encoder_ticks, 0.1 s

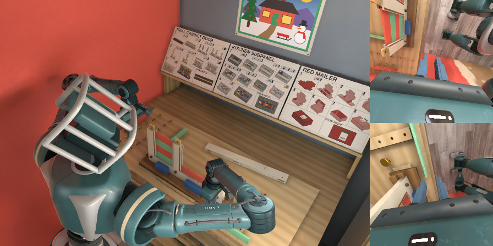R joints 111 57 -124 121 92 -71 -31, 381 -242 153, -1 0 -100, -100 -2 1, 26. L joints 111 42 -78 121 118 -103 -5, 322 135 365, 0 0 -100, -100 -1 0, 18. Torso joints 430. Base. Camera -306 -621 1154, 63 49 -61, 63 -78 3
3312,2692,637,3425,3095,1245,1700,26,3311,2526,1160,3428,3386,874,1987,18,430,0,0,2048

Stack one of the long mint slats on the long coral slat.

3247,2730,639,3378,3048,1268,1637,26,3310,2526,1159,3430,3385,875,1987,18,431,0,0,2048
